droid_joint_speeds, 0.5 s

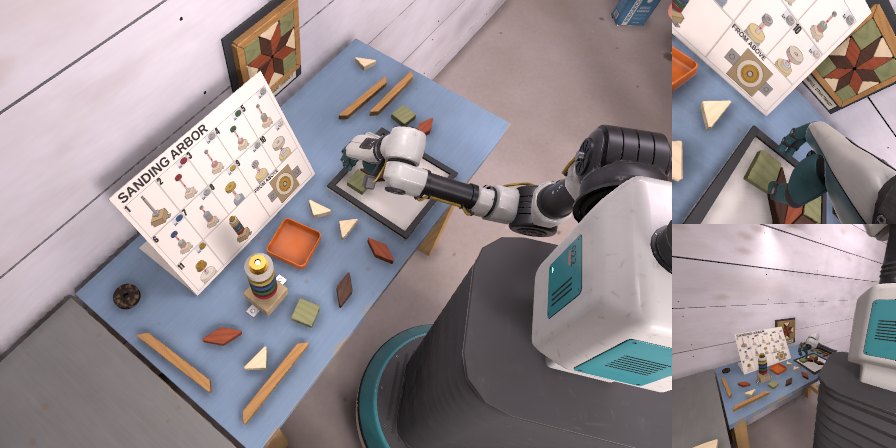R joints -3 18 112 -5 -78 27, 412 -370 56, -5 -12 -99, 91 -41 0, 44, tips 15 18 125, 24 76 126, 6 77 126, -10 40 66, -21 39 59. Torso joints 390. Base. Camera 332 325 1051, 9 -47 -88, -97 -24 3

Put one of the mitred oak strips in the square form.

[-0.01, 0.73, -0.34, 0.69, 0.38, 0.28, 0.69, 0.000, 0.015, -0.001, -0.001, -0.016, -0.002, 0.000, -0.015, -0.001, 0.000, 0.000, 0.000, 0.000, 0.000, 0.000, 0.000, 0.000, 0.000, 0.000]
